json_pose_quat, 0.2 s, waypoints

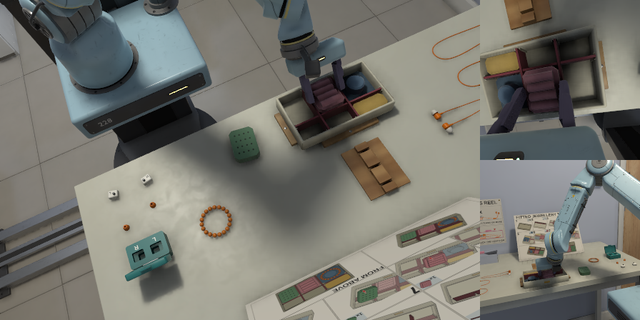R 383 366 823, 55 0 -84, -1 -100 0, 55. Base. Camera 750 136 1419, -45 7 -89, 40 91 -13
{"arm": {"position": [0.383, 0.366, 0.823], "rotation": [0.001, -0.959, 0.004, -0.285], "gripper": 0.055}, "base": [0.000, 0.000, 0.000]}

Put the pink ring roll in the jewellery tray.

{"arm": {"position": [0.383, 0.365, 0.822], "rotation": [0.002, -0.958, 0.004, -0.286], "gripper": 0.049}, "base": [0.000, 0.001, 0.000]}
